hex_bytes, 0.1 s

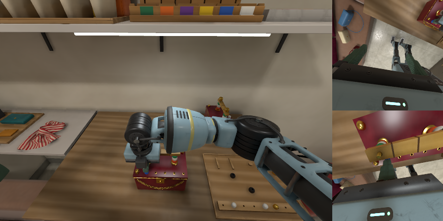R -76 472 262, 0 100 -1, 100 0 -3, 0. L -326 203 98, 0 100 0, 99 0 12, 110. Base. Head -7 37. Camera 1409, 0 60 80, 100 0 0

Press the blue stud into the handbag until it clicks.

800802816800800800FFF800800800800800800000800800800800800
